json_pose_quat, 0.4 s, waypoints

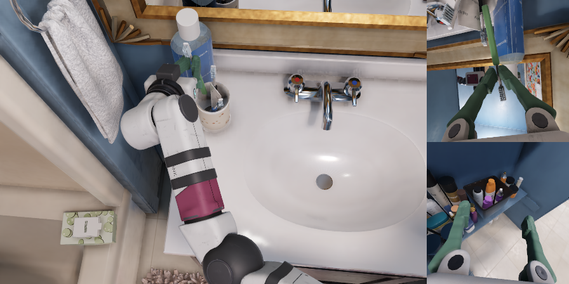R 385 -540 223, 60 -65 -47, -75 -65 -6, 100. L 581 578 264, 86 -18 -49, 11 98 -16, 4. Camera 144 452 971, 36 9 -93, 9 -99 -5
{"right": {"position": [0.385, -0.540, 0.223], "rotation": [0.189, 0.774, -0.371, 0.477], "gripper": 0.100}, "left": {"position": [0.581, 0.578, 0.264], "rotation": [0.497, 0.009, 0.862, -0.097], "gripper": 0.004}}

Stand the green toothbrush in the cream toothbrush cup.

{"right": {"position": [0.383, -0.539, 0.223]}, "left": {"position": [0.580, 0.578, 0.205], "rotation": [0.494, 0.007, 0.864, -0.097], "gripper": 0.000}}
